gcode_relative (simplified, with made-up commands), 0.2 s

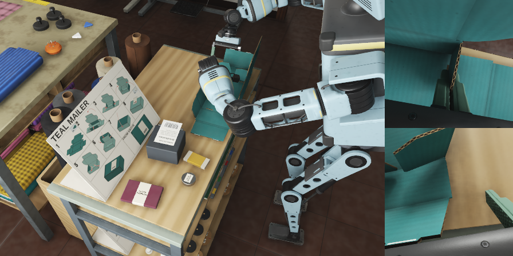R 506 -247 851, 0 50 -87, 100 -5 -3, 109. L 423 67 863, -39 5 -92, 10 99 1, 2. Base. Camera 256 1084 1895, 20 -63 -75, -96 -29 0

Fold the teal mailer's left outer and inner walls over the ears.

T1 G91 G1 X1.1 Y13.3 Z8.3 A0.4 B4.7 C0.0 S109.0
T2 G91 G1 X0.0 Y0.0 Z0.0 A0.1 B0.1 C0.0 S0.0
